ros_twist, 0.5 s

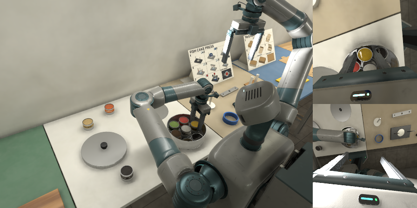R 337 -278 474, 0 0 -100, -34 -94 0, 128. L 424 -199 47, 0 0 -100, -97 23 0, 63. Camera -117 567 882, 60 -51 -61, -62 -78 5

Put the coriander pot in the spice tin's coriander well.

right_twist: {linear: {x: 0.000, y: 0.000, z: 0.000}, angular: {x: 0.00, y: 0.00, z: 0.00}}
right_gripper: {position: 0.128}
left_twist: {linear: {x: 0.005, y: 0.008, z: 0.052}, angular: {x: -0.01, y: 0.00, z: 0.01}}
left_gripper: {position: 0.063}
